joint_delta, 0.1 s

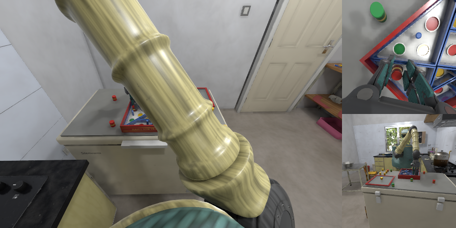R joints 140 -11 -25 102 33 -48 60, 742 -347 913, 0 0 -100, -99 11 0, 32. Torso joints 527. Base. Head -43 40. Camera 113 -58 1386, 57 -52 -64, -68 -74 0

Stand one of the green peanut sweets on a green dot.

R510497497499496488503509 B500500500
